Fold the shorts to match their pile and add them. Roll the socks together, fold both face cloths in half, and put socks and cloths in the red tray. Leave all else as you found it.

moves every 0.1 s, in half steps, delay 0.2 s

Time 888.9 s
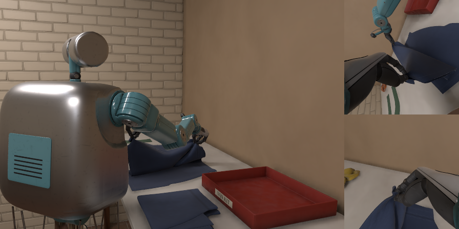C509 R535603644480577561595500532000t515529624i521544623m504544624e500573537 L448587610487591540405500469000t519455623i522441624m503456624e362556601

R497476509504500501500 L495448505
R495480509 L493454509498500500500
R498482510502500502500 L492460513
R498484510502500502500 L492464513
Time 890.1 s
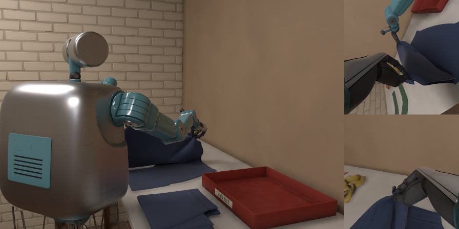C509 R533595650478572566595501532000t515529624i521544623m504544624e498567541 L441569623487591539405500469000t519455623i522441624m503456624e356547603

R499502504 L487522524
R502506500 L495530507e488510498
R505510495 L503538493e491516497
R507514491 L506542485e497520496
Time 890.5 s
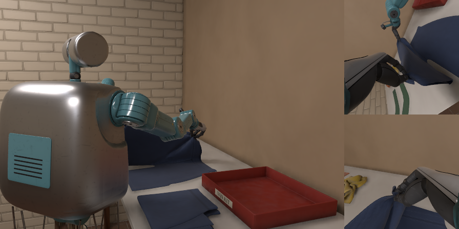C509 R532596652478572566595500532000t515529624i521544623m504544624e498566542 L438573628487591539405500469000t519455623i522441624m503456624e352549603

R506516489502500502500 L507540479502500500500e504518497
R506516489 L508534474e504518497
R506512489502500500500 L510530472504500501500
R504512489502500500500 L511530468
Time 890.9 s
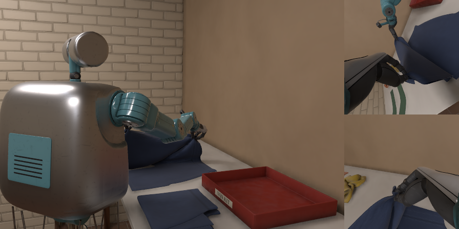C509 R533598650477571566595500532000t515529624i521544623m504544624e498569540 L439581625487591540405500468000t519455623i522441624m503456624e352553602

R504512489504500501500 L513528466504500501500
R504514489 L513528466504500501500
R506514487 L513528466504500501500
R506514487502500502500 L513528468504500501500
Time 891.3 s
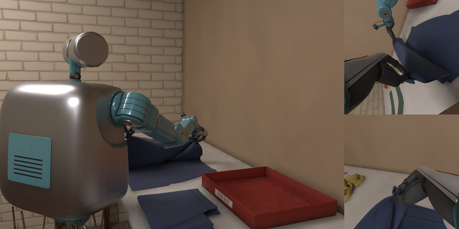C509 R535601647477570568595500532000t515529624i521544623m504544624e499574537 L442588618486589543405500469000t519455623i522441624m503456624e356557601

R506514487 L511528466504500501500
R506516485504500501500 L511528466504500501500
R508516485 L511528468504500501500
R508518483 L513528468504500501500
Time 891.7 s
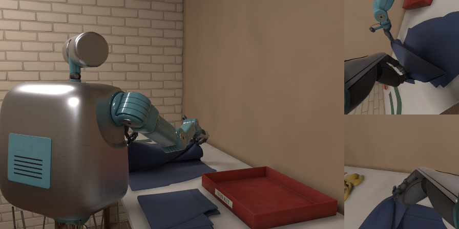C509 R536604645477569569595500532000t515529624i521544623m504544624e500578534 L445593611485588546405500468000t519455623i522441624m503456624e359561600

R508518483502500500500 L513526468507500503500
R508518483502500502500 L511524468
R504510489502500502500 L507516479502500502500
hold
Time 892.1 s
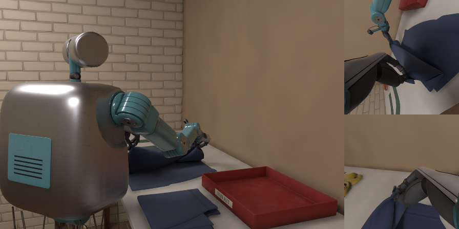C509 R537608641477567570595500532000t515529624i521544623m504544624e501582530 L447599605484585549405500468000t519455623i522441624m503456624e364565598

hold
hold
hold
hold
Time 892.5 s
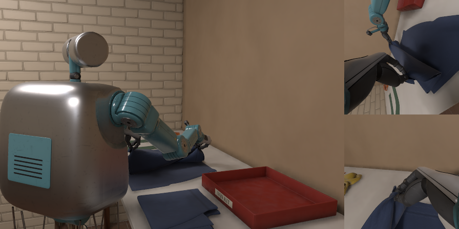C509 R537609640476567571595500532000t515529624i521544623m504544624e501582530 L448600603483585550405500468000t519455623i522441624m503456624e365565598

hold
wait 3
R503508493502500500500 L504512487502500500500
R506518485 L508524473506500501500
R507524481504500501500 L511528464507500503500
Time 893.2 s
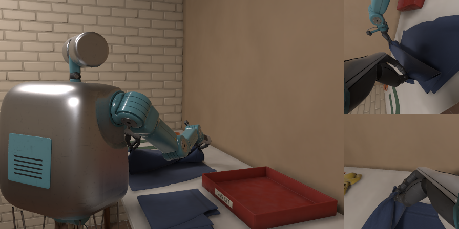C509 R538609640476566571595500532000t515529624i521544623m504544624e501583529 L448601602483585550405500468000t519455623i522441624m503456624e366566598

R507520481 L511528466507500503500
R507520481504500501500 L511528466506500501500e527512488
R506518483 L511528466506500501500
R506520483504500501500 L511526466507500503500
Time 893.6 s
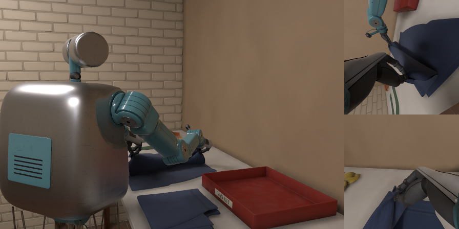C509 R539614636476564573595500532000t515529624i521544623m504544624e502587525 L451607595482582554405501468000t519455623i522441624m503456624e371570595

R506520483 L511526466505500503500
R508520483504500501500 L511526466505500503500
R508520483 L511526466506500501500
R507520481502500502500e509512478 L511526466506500501500
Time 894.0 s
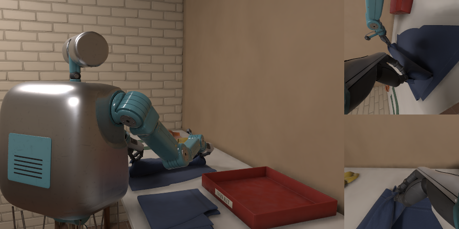C509 R540618633475562574595500532000t515529624i521544623m504544624e502590521 L453612588481579558405500468000t519455623i522441624m503456624e377573591

R506518483504500501500e509512480 L511526466506502501500
R506518483 L511526464507500503500
R506516485504500501500 L511526464507500503500
R508518483 L511526464507500503500
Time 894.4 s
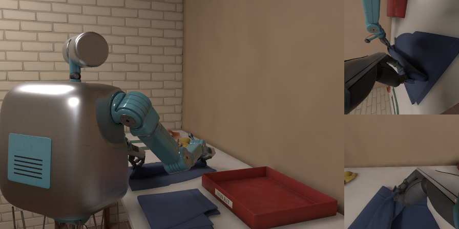C509 R541622629475560576595500532000t515529624i521544623m504544624e503592517 L455618581480576562405500468000t519455623i522441624m503456624e383578587

R510518482502500502500 L511526466506500501500
R508518483502500500500 L513524464504500501500
R506518485504500499500 L511522466504500501500
R505510491 L507514479
